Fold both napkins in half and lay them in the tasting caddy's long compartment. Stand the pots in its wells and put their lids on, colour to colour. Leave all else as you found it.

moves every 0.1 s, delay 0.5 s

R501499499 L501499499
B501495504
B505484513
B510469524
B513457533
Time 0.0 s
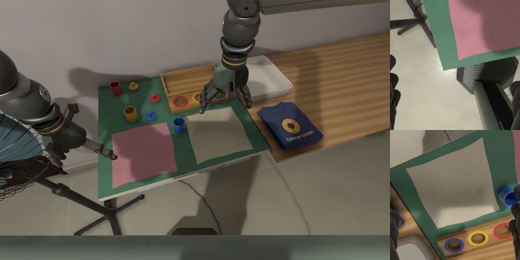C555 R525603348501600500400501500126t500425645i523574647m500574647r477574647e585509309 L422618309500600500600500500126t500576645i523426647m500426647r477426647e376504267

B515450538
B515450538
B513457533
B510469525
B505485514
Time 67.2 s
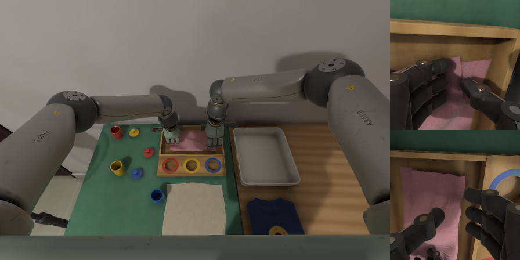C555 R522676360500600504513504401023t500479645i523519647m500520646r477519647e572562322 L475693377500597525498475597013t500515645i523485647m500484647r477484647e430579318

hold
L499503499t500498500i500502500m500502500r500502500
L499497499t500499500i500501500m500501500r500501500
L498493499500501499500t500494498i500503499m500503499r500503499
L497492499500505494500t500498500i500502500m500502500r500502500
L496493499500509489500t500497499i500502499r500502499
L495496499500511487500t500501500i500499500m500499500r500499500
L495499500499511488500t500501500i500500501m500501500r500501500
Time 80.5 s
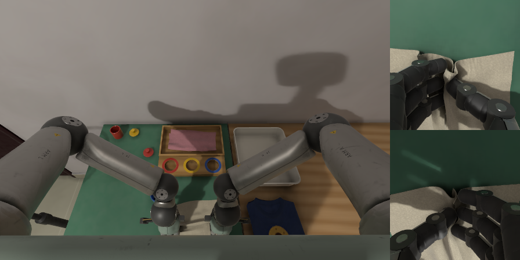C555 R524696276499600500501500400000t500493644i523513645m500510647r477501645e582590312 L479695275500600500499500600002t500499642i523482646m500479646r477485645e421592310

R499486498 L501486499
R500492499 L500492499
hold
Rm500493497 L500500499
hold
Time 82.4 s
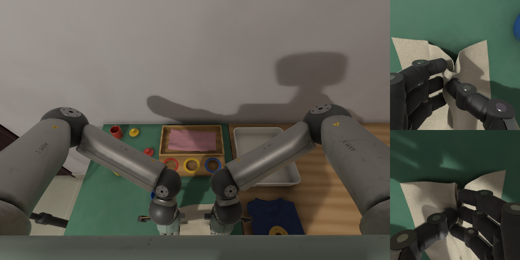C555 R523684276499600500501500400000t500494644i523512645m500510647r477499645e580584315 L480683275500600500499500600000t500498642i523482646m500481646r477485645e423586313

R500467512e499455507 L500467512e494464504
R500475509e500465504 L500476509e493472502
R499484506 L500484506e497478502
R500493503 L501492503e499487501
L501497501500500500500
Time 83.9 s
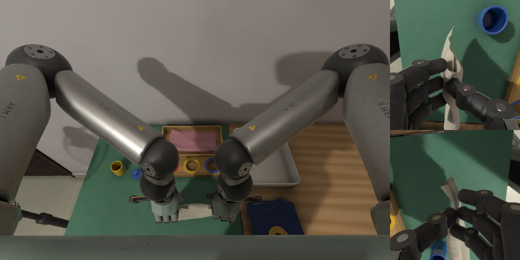C555 R523656283499600500500500400000t500494644i523512645m500510647r477499645e577554322 L480656283500600500499500600000t500498642i523482646m500481646r477485645e427554321

R497499549 L497499548
R497499551 L497498551
R497498552501500500500 L497499552501500499500e488493496
R497499551502500500500e498494500 L497500551502500499500e494494498
R497500551504500500500e496495501 L497500552504500500500e499496500
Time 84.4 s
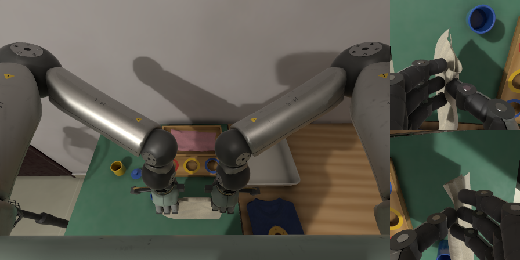C555 R522656294500600500501500400000t500494644i523512645m500510647r477499645e583552321 L480656294499600500499500600000t500498642i523482646m500481646r477485645e419552320

R498502551506500500500e493497502 L498501551506500500500e503499501
R499503551507500500500e493501502 L498503551507500500500e506500502
R499503551508500501500e492502502 L499504551508499500500e509501503
R499504550509500501500e491503503 L499504551509500500500e511502503
R499505550510500500500e489505503 L499504549509500500500
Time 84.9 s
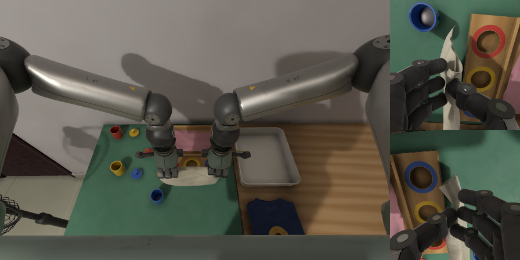C555 R521656322500600501501501400000t500494644i523512645m500510647r477499645e585548320 L478655322500600501499499600000t500498642i523482646m500481646r477485645e414548318

R500506548510501500500e488506503 L499505547510500500500
R499507544510501500500 L499507544510500500500
R499508541511500500500 L499508541511500500500
R499511538511500500500 L499509539511500500500
R500516531509500501500 L500516531510500500500
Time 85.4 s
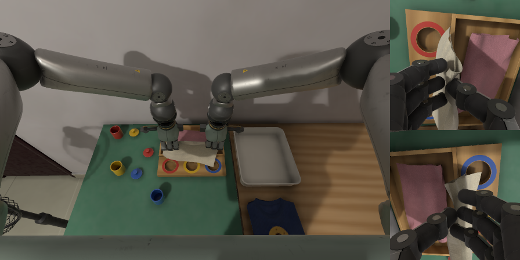C555 R520658351499599515502515401000t500494644i523512645m500510647r477499645e580549321 L477658351500599514499486599000t500498642i523482646m500481646r477485645e419548319

R500523521507500501500 L500523521507500501500
R500528505502500500500 L500527505502500500500
R500529491497500500500 L500528491497500500500
R500526481493500500500 L499527481493500500500
R501523476491500500500 L500524476491500499500
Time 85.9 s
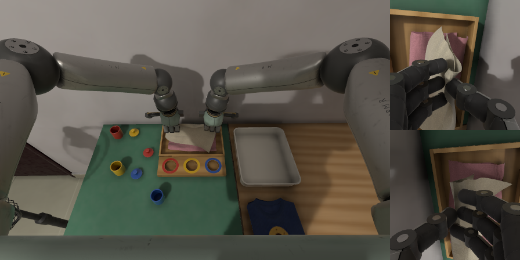C555 R520663376500595532501532405000t500494644i523512645m500510647r477499645e574554322 L477663375500595532499468595000t500498642i523482646m500481646r477485645e424554320

R501521476490500500500 L500521476491500500500
R501518477490500500500e491510499 L499518477490500500500e509510500
R501515478490500500500 L499515479490500500500
R502512480490500500500 L499512480490500500500
R501510482491500500500 L500509482491500500500
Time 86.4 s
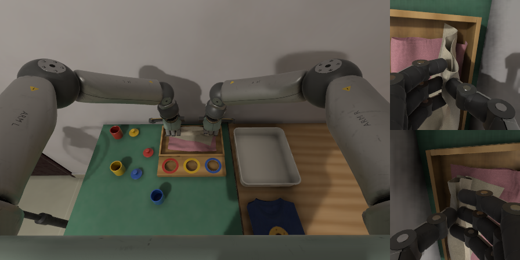C555 R520678374500596529501529404000t500494644i523512645m500510647r477499645e571564321 L477678374499596528499472596000t500498642i523482646m500481646r477485645e427564320

R501507486493500500500 L500507485493500500500
R501504490496500500500 L499504491496500500500
hold
hold
hold
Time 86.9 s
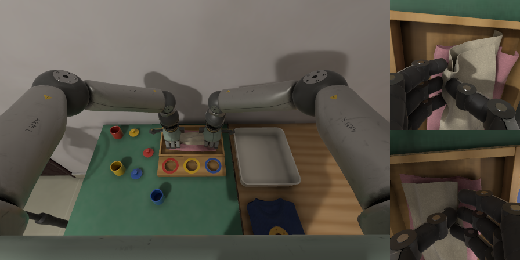C555 R521687363500599512501512401000t500494644i523512645m500510647r477499645e568568321 L476687363499599512499488599000t500498642i523482646m500481646r477485645e430568320

L500499499
hold
R501498500
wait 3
Rt500502499i500502501m500496499r500503501 L500498499t500502501i500498500m500501500r500498501
R500496498t500488501i500511502m500509500r500517503 L500496499t500521505i500487501m500490501r500486502
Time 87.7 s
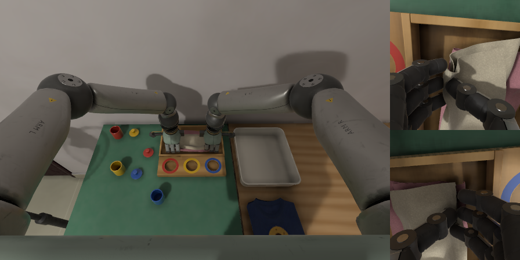C555 R521689360500600505501505400000t500494644i523512645m500510647r477499645e568570321 L476689359499600505499495600000t500498642i523482646m500481646r477485645e431569320

R500488498t500477502i500519502m500523500r500530503 L500489499t500538505i500475501m500479501r500475502
R501478499t500472502i500519501m500521500r500532501 L499482499t500540503i500474500m500475500r500477501
R503466497t500475500i500517500m500517499 L493474500500497499500t500535500i500482500m500481500r500479500
R507457493499500500500m500512499r500514498 L485471502500494499500t500522498m500489499
R520463483r500507499 L471481506500490498500r500493499
R533475472 L460495510500486497500
R541484467499500500500t500498500e544484489 L454501511500484497500
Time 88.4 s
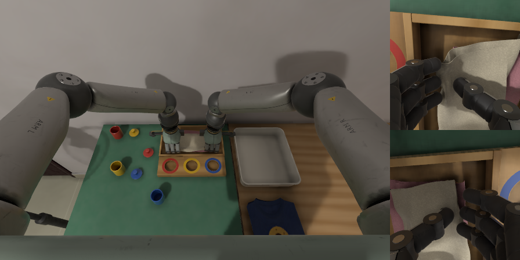C555 R521686360499600505501505400023t500481645i523525647m500522647r477519648e570566321 L476686359499600505499495600035t500520647i523466647m500468647r477469647e429566320

R544487466498499500500e544484485 L454501512501484497500r500499500
R543488466 L454502511501484497500
R543488465498500499500 L453502511501483497500
R542487466 L454501511501483496500e479501489
R542488467498500500500 L454501511501484496500
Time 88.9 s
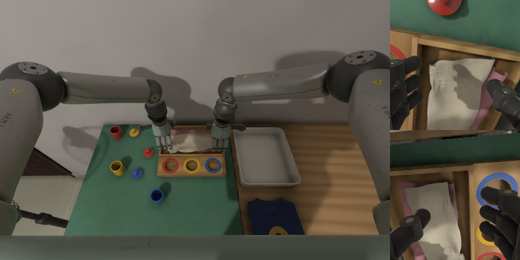C555 R532668351499600505501505400058t500461645i523538647m500537646r477537646e589554318 L462677363502600506481495598077t500548645i523454647m500453646r477454647e414562317

R541488468e540497468 L453501512501484497500
R537489470e537504466 L454501511501483497500
R528492478499500500500 L455501511502484497500
R518495485 L454502511501484497500
R508497493 L457501511501485497500
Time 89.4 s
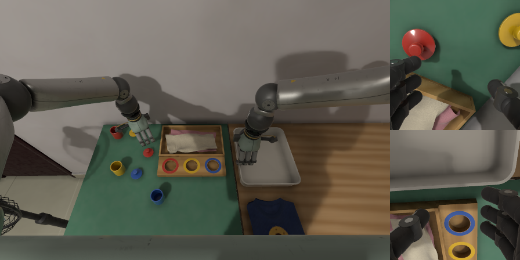C555 R555662333500600502502502400059t500461645i523538647m500538646r477537646e614547305 L437678370506599508451496587078t500548645i523454647m500453646r477453647e400563310

L460502509501486498500
L470500507501489498500
L481500504501493499500
L491499501501496500500
L498498499
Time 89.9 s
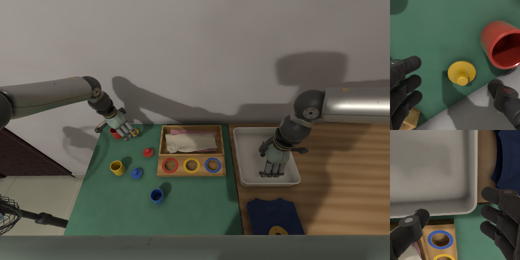C555 R570657321499600500502500400059t500461645i523538647m500538646r477537646e628548292 L411679377509599512426499568078t500548645i523454647m500453646r477453647e393567306

hold
R500499499
L500500499t500498500i500501500m500502500r500502500
L499504501t500495500i500505500m500506500r500505500
L499508502t500492500i500508500m500509500r500508500
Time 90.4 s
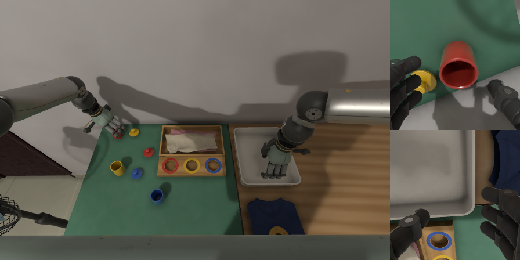C555 R571657321499600500502500400059t500461645i523538647m500538646r477537646e628548292 L400680380510598515417500556078t500548645i523454647m500453646r477453647e393569305

L499511501t500489500i500511500m500511500r500510500
L500512500t500489500i500511500m500511500r500511500
L500511499t500489500i500512500m500512500r500512500
L500509498i500502500m500506500r500507500
L500504498t500497500i500501500m500501500r500501500
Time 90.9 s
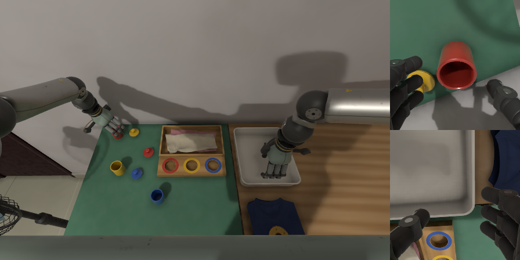C555 R571657321499600500502500400059t500461645i523538647m500538646r477537646e628548292 L399682381510598514417500556069t500545645i523458647m500458646r477457647e395570306

L500501498t500493498i500502499m500503499r500501499
Lt500489497i500506499m500506499r500503499
Lm500507499r500504499
Lt500488497i500507499m500511498r500506499
L501498498m500513498
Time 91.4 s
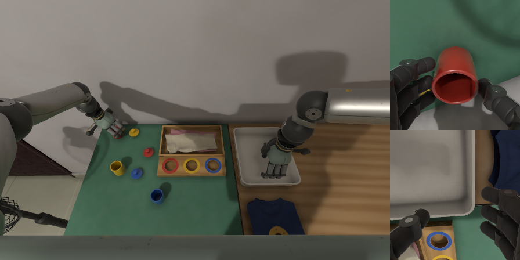C555 R571657321499600500502500400059t500461645i523538647m500538646r477537646e628548292 L399688381509598515417500556048t500534645i523468647m500468647r477470647e399575307

L502492498500501500500i500505499
L505485496t500488498r500502500
L517483488500503500500m500513498
L530485479500506500500
L537487474500508500500e485485494
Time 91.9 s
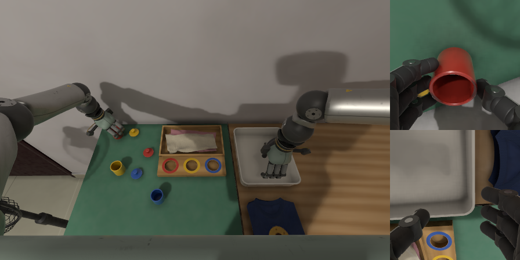C555 R571657321499600500502500400059t500461645i523538647m500538646r477537646e628548292 L399688381509598514417500556046t500531644i523474646m500467647r477475645e399575307

L541488473500508500500
L543490473500508500500
L542491473499509500500
L542491473499509499500
L542492473499508499500
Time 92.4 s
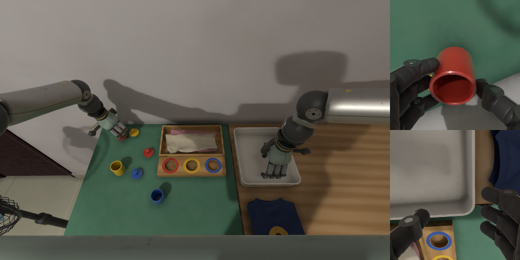C555 R571657321499600500502500400059t500461645i523538647m500538646r477537646e628548292 L411681374510599514422499563046t500530645i523474646m500467647r477476646e390567303

L541492472500508500500
L543492472500509500500e508496507
L542494473500509500500e511498509
L542495473500509500500e513501510
L542497472499508499500e515503511
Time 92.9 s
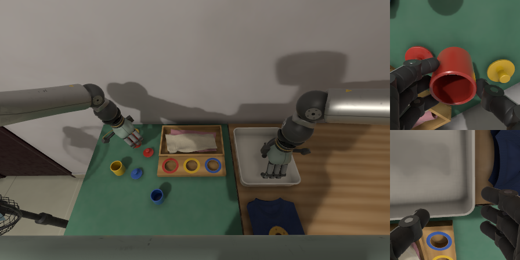C555 R571658321499600500502500400059t500461645i523538647m500538646r477537646e628548292 L434676359513599511433500574046t500530645i523474646m500467647r477476646e386564301

L542499473499508499500e519504513
L539503474500508500500
L534505478500507500500
L523508484500505500500
L512509490500503500500
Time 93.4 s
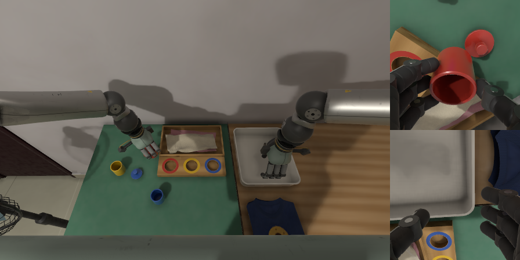C555 R571658321499600500502500400059t500461645i523538647m500538646r477537646e627548292 L457673345514599509446500584046t500530645i523474646m500467647r477476646e392563305

L504505496m500514497r500502499
hold
hold
hold
hold
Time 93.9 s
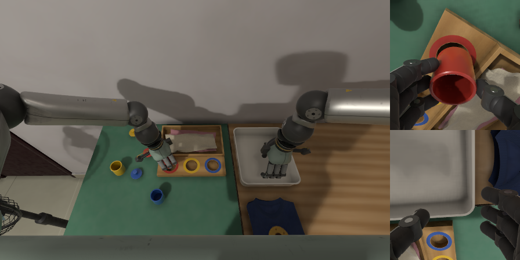C555 R570657321499600500502500400059t500461645i523538647m500538646r477537646e627548292 L472677335515599508456500590046t500530645i523474646m500467647r477476646e400567310

L500499499
L500501499
L499505500500500499500
L499508501
L499509501
L499510500
L500510499
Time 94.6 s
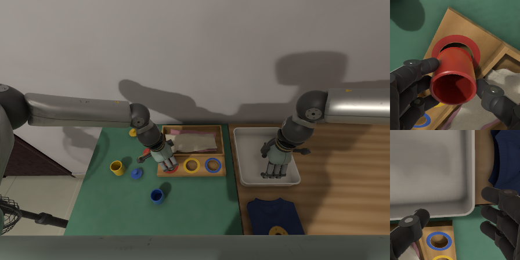C555 R571657321499600500502500400059t500461645i523538647m500538646r477537646e627548292 L473677335515599508456500590046t500531645i523474646m500467647r477476645e400568310

L500509499
L500508499
L499506499
hold
hold
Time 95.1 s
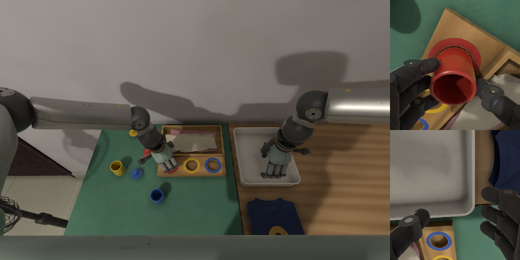C555 R571657321499600500502500400059t500461645i523538647m500538646r477537646e627548292 L473682335516598507456500590046t500531645i523474646m500467647r477476645e401571310

Lt500494499i500502500m500507499r500501500
L499500499t500499500i500500501m500501500r500500501
Lt500501500i500499500m500499500r500499500
hold
Lt500501500i500499500m500499500r500499500
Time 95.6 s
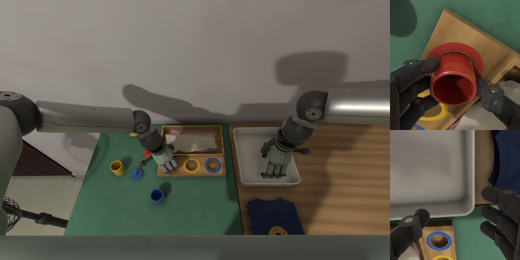C555 R571657321499600500501500400059t500461645i523538647m500538646r477537646e627548292 L473685336516598508456500590046t500531645i523474646m500467647r477476645e402573310

L499498498t500501500i500498500r500498500
L499490498t500505500i500494500m500495500r500494500
L497481499t500510500i500489500m500492500r500487501
L483479498500503501500t500512500i500487500m500490500r500485501e489482498
L467482497499506503500t500512500i500487500m500489500r500485501
L455490496499507504500t500509500i500490500r500489500
L448497496499508504500m500496500r500493500
L445501496498509504500m500500499
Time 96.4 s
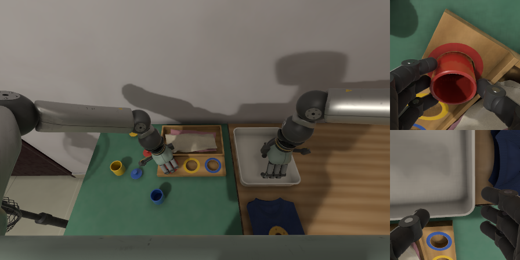C555 R571657321499600500502500400059t500461645i523538647m500538646r477537646e627548292 L472683335516598508456500590054t500534645i523469646m500463647r477472645e400570309

L445503496498510505500m500502500
L447504496499509505500e482493485
L446505495499509505500e483492485
L449504496499509505500e484496484
L454504496499508504500e485503483
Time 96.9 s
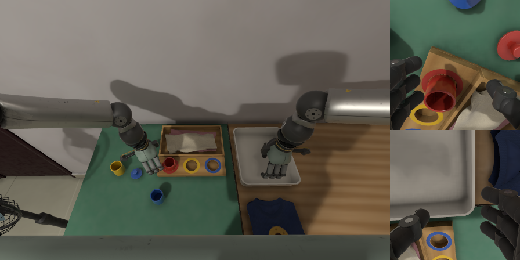C555 R571658321499600500502500400059t500461645i523538647m500538646r477537646e627548292 L454677334511599505466499594078t500547645i523454647m500451647r477455646e390563304

L465503496499506503500e489503487
L477501497499503503500
L490499499500501502500
hold
hold
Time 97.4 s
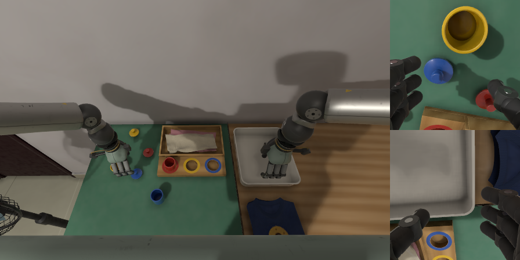C555 R571658321499600500502500400059t500461645i523538647m500538646r477537646e627548292 L422680332503600501485500599077t500548645i523453647m500453647r477454646e377561292

hold
L499507499t500498500i500502500m500501500r500502500
L499514500t500495500i500505500m500505500r500506500
L499516500t500492500i500509500m500508500r500509500
L500514500t500489500i500511500m500511500r500511500
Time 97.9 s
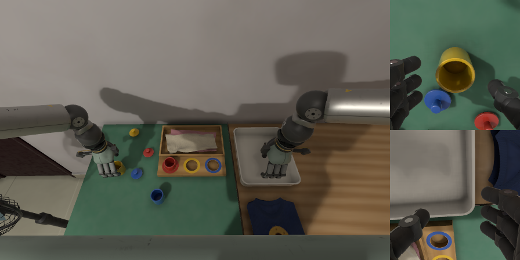C555 R571658321499600500502500400059t500461645i523538647m500538646r477537646e628548292 L413680332500600500489500599077t500548645i523453647m500453647r477454646e375560290

L501508499t500489500i500512500m500512500r500511500
Lt500489500i500512500m500512500r500512500
L500499499t500489500i500505500m500506500r500505500
Lt500495500i500505500m500500499r500505500
Lt500498499i500501500m500503499r500501500
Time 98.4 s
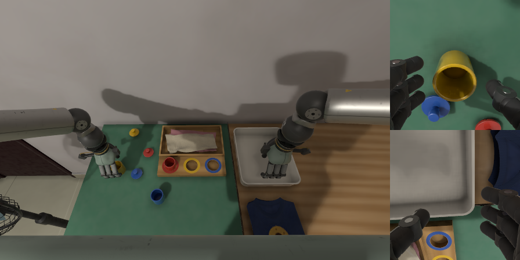C555 R571658321499600500502500400059t500461645i523538647m500538646r477537646e628548292 L413686332500600500489500599067t500543645i523459647m500459647r477460646e377564291

Lt500494498i500503499m500507498r500503499
Lt500490497i500505499m500511498r500505499
L501498499t500488497
L503491499t500488497i500505499m500512498r500505499
L507483500i500505499m500513498
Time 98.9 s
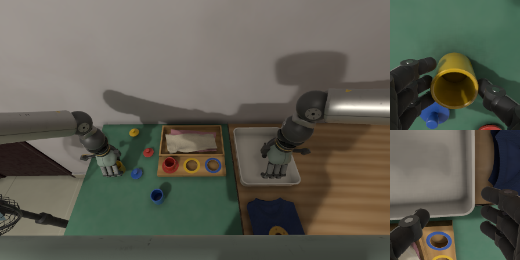C555 R571658321499600500502500400059t500461645i523538647m500538646r477537646e628548292 L413688332500600500489500599049t500533645i523471647m500466647r477471647e377564291

L519478500t500488497m500514498
L532476500
L542476501
L547480501e522496523
L549484502e525495525
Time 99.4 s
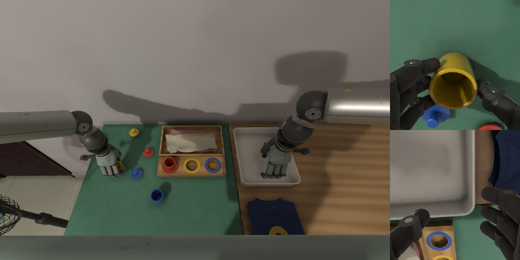C555 R571658321499600500502500400059t500461645i523538647m500538646r477537646e628548292 L414686332500600500489500599046t500531644i523475646m500467646r477475646e377563291

L550487501e531498527
L549489501
L549489501
L550492501
L550494501
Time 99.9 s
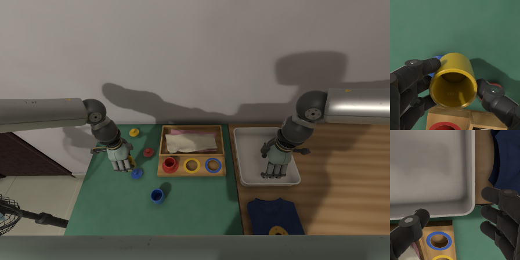C555 R571658321499600500502500400059t500461645i523538647m500538646r477537646e628548292 L434674333499600500489500599046t500531644i523475646m500467647r477476646e385560300

L550497501
L550499501e542503517
L550502502
L547505502
L543512500
